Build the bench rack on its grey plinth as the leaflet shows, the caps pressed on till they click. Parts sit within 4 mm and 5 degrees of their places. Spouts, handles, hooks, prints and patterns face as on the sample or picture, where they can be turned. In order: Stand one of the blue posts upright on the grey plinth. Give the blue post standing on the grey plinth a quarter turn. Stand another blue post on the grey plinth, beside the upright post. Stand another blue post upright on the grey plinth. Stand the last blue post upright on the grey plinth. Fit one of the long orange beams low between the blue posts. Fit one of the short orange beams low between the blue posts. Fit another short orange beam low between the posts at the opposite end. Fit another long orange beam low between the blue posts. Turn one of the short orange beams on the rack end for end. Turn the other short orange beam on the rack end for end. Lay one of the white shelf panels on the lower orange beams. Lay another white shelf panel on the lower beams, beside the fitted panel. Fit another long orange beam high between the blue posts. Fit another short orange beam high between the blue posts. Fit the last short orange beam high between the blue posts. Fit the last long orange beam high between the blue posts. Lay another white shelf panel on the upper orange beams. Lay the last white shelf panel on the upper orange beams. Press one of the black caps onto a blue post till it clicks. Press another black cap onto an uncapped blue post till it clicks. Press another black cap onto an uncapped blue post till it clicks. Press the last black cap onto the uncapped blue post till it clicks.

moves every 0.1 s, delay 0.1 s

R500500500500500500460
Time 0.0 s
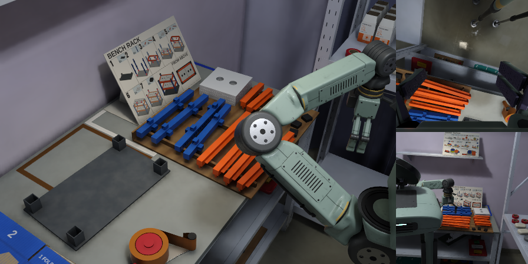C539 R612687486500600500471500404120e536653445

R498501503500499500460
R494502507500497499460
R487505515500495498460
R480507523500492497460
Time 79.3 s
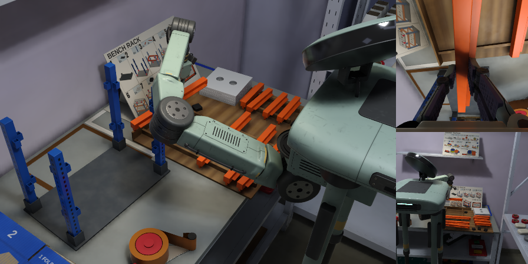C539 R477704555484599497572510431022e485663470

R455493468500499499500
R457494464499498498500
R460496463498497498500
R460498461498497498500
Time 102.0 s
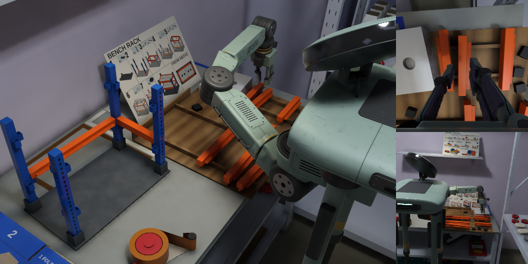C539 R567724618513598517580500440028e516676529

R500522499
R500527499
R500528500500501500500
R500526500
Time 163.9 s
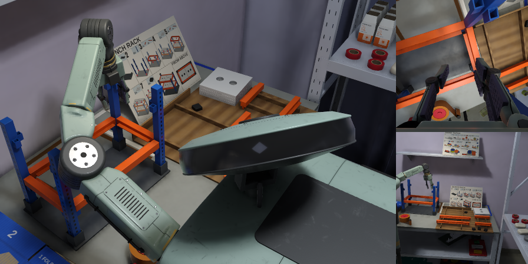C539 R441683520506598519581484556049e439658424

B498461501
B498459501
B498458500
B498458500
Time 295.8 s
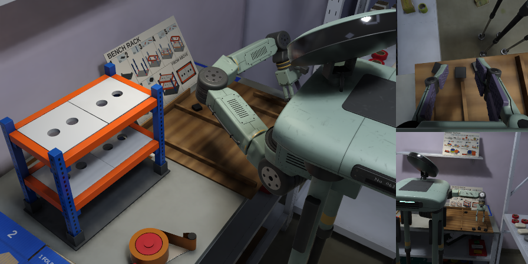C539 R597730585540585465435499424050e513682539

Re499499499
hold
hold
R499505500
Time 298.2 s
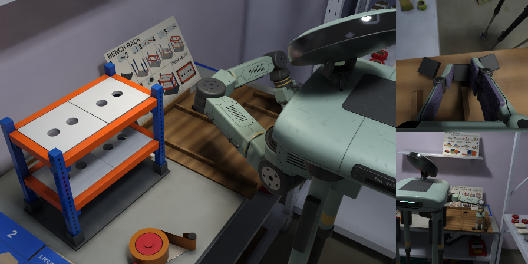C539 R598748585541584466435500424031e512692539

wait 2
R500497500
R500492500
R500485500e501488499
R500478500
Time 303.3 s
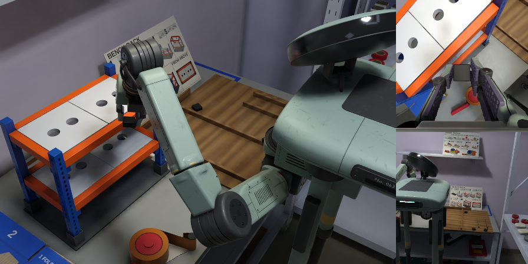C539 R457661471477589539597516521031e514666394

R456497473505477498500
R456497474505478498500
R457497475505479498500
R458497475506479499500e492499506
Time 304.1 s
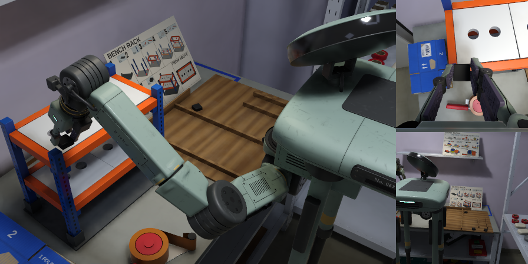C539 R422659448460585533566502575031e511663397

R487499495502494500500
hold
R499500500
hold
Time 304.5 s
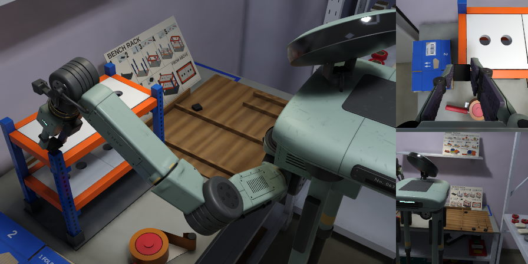C539 R418659446458585532561500580031e510662399

hold
R500505501
R500509501
R500511501
R500510500
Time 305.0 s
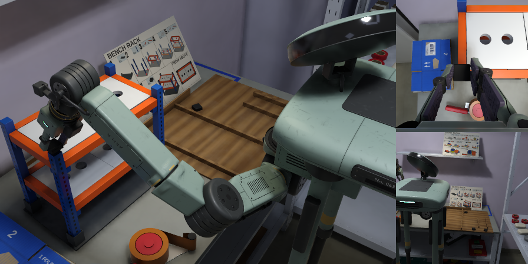C539 R418660446458585532561500579031e510663398

R500509500
R499508500
R499508501
R499508501
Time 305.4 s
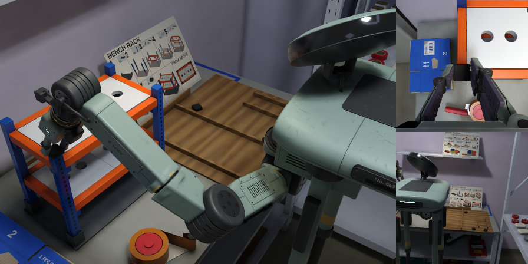C539 R417665446458585532561500579031e510666397

R499509501
R497511501
R497512501
hold
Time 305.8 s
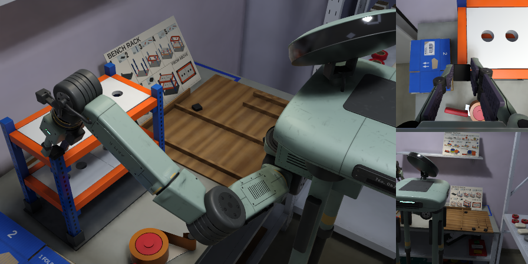C539 R418665446457584533561500580031e511666396

hold
R498509500
R499506500
R499502500500500500500
R500500501
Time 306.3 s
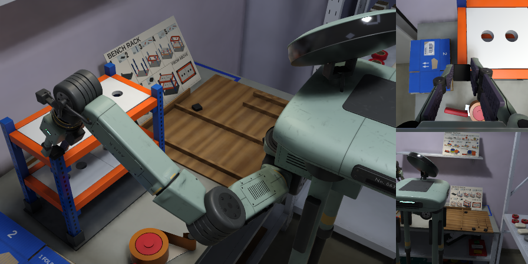C539 R418665446457584533561500580031e511667396

R500499501
hold
hold
R500499500500500500519
hold
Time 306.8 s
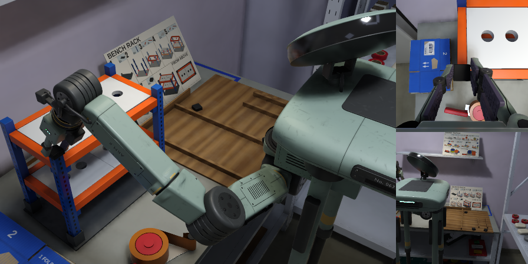C539 R418665446457584532561500580031e511666396

hold
hold
hold
hold
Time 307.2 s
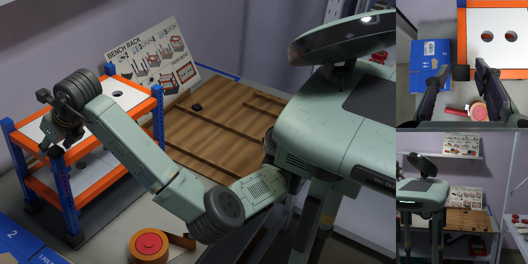C539 R418665446457584532561500580050e511666396

R500497500
R500491500
R502487508500502500500
R505488521500506499500
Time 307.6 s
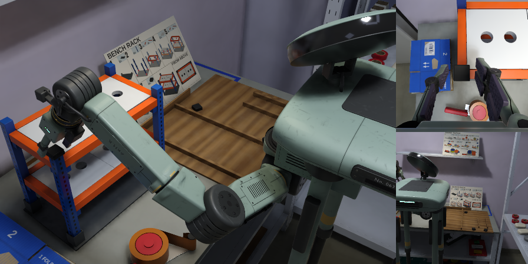C539 R418663446457584533561500580050e511665397

R507492535500510499500
R509496546501514498500
R512499553501516498500
R513500554500516498500
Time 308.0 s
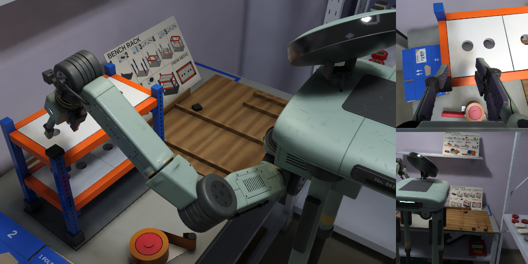C539 R420659460464585539571498570050e506663402

R514499555500517498500
R514500553500516498500
R516500553499516498500
R518501554499517499500
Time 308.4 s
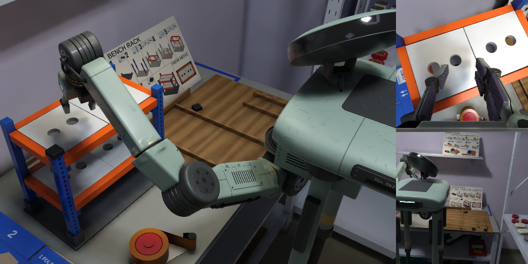C539 R426659483476586546586496551050e497662412

R520502552498516499500
R521503550497515498500
R523503550497515499500
R525504549497515499500
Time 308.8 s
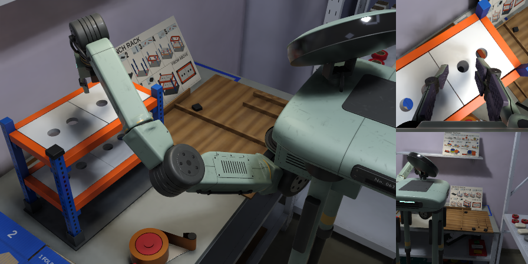C539 R434660506490588547595496529050e490660424

R526506548496515499500
R526507548495515500500
R527508547494514501500
R528509546494513501500
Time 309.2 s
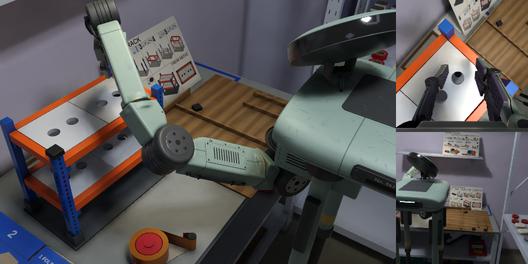C539 R444662524500590543599496510050e484658439

R528510545494513501500
R528512545494513502500
R528513545493513503500
R529514544493512503500
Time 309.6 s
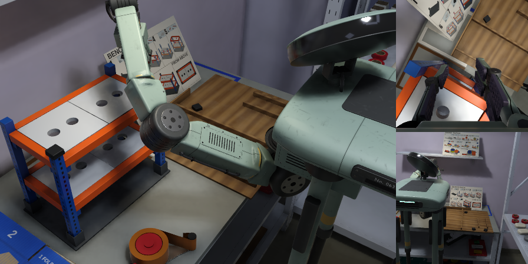C539 R457667547506595532599498488050e482656455

R529515543493512504500
R529517542492511505500
R530519543492511505500
R529520541492511506500
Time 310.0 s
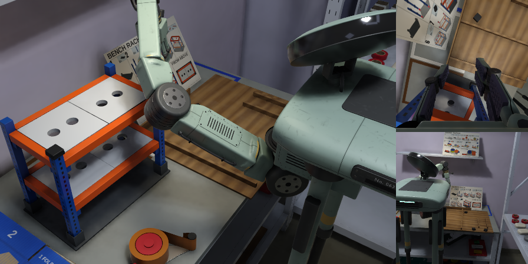C539 R468672564506598521596500472050e483654475

R528521539492511507500
R529522539492511508500
R529525539492511509500
R528528537492511510500
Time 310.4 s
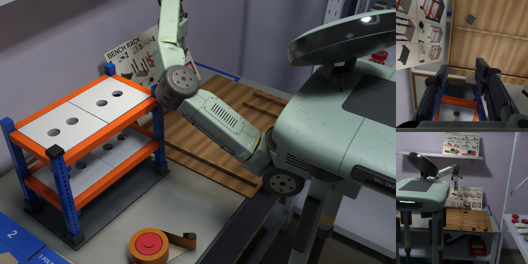C539 R481681581499600508590504456050e489654496

R527531536491511510500
R526533534491512511500
R523537529490512511500
R519541522489513511500
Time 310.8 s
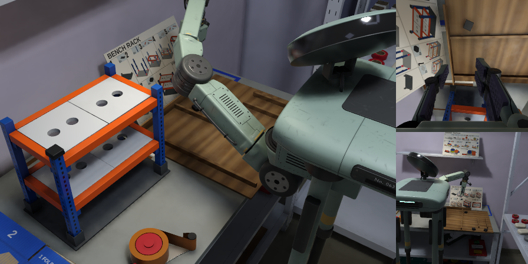C539 R494696599483598494578510439050e499658516

R514545517488513510500
R510545512487512509500
R508545509487511508500
R507540506489510507500
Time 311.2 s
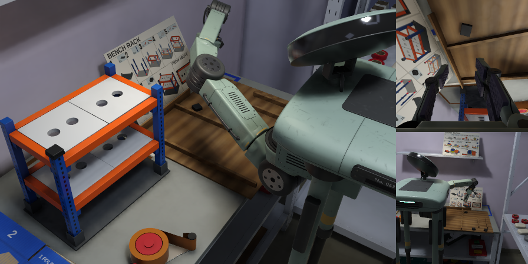C539 R501715607466592480564507424050e508667530

R504532504491508505500
R502523502494506504500
R501512501497503502500
R501504500
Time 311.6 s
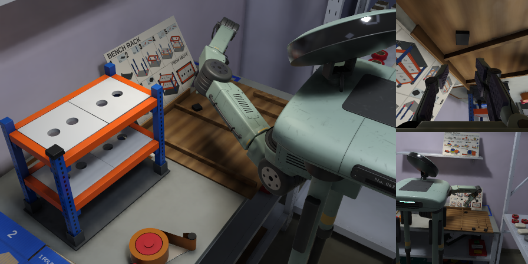C539 R503729609456585472554501416050e514674537

R500500500500500500500
R500500500
hold
R500503500
R500508500
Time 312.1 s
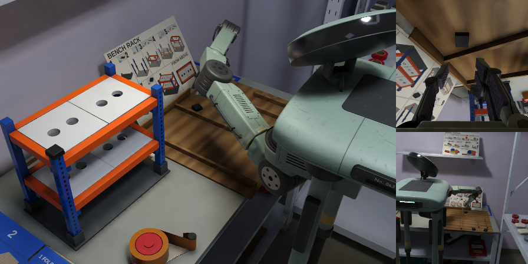C539 R503730609455585472553500415050e514675538

R499516500
R499525500500501500500
R500530500
R500528500
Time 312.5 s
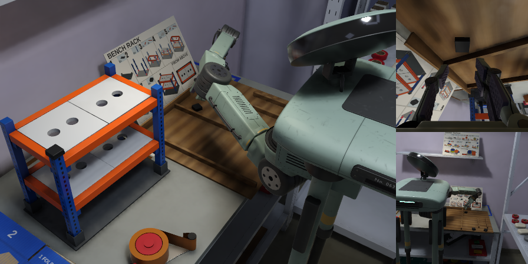C539 R503737609455585472553500415050e513678538

R500523500500500500500
R500516500
R501510500
hold
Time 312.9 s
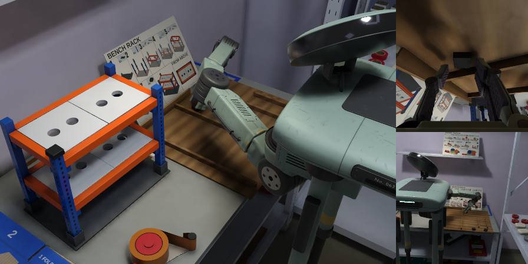C539 R503746609455585472553500415050e512683539

hold
R500500500500500500472
R500500500
hold
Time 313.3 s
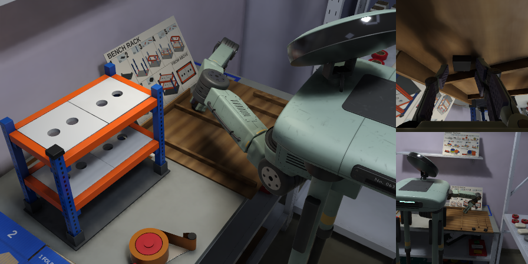C539 R503748609455585472552500415049e512683539

hold
hold
hold
hold
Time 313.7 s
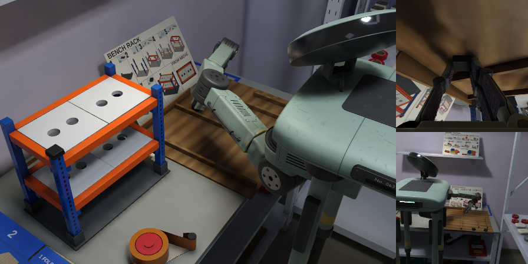C539 R503748609455585472552500415031e512683539

hold
hold
hold
hold
